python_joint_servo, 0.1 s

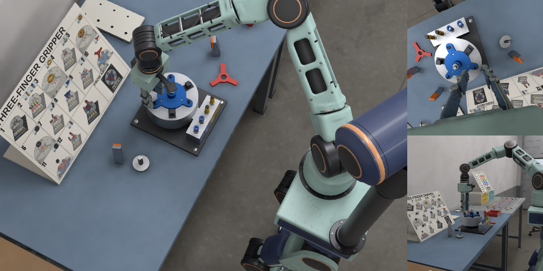R joints 42 52 63 97 -51 65 -139, 548 -4 161, 0 0 -100, 8 100 0, 40. Torso joints 408. Base. Camera 49 682 1849, 17 -35 -92, -89 -47 1
arm.servo_j([0.736, 0.914, 1.102, 1.686, -0.894, 1.130, -2.429])
arm.gripper.move(0.040)
torso.move(0.408)
base.move(0.000, 0.000, 0.000)

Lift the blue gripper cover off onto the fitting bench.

arm.servo_j([0.742, 0.875, 1.087, 1.689, -0.851, 1.124, -2.303])
